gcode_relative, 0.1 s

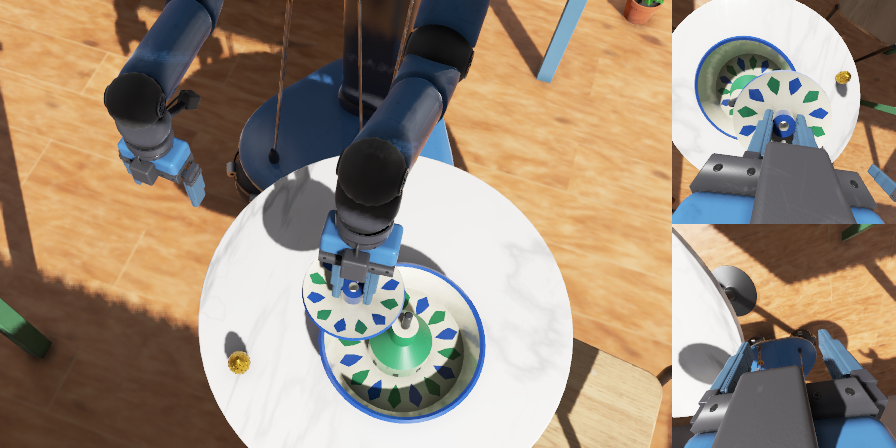R 551 -118 84, 0 0 -100, 0 -100 0, 94. L 637 236 190, 23 3 -97, 17 -99 1, 31. Camera 971 343 1067, -42 -17 -89, -39 92 1

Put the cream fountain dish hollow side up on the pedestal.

T2 G91 G1 X-1.1 Y21.0 Z2.2 A0.0 B0.0 C0.0 S0.2
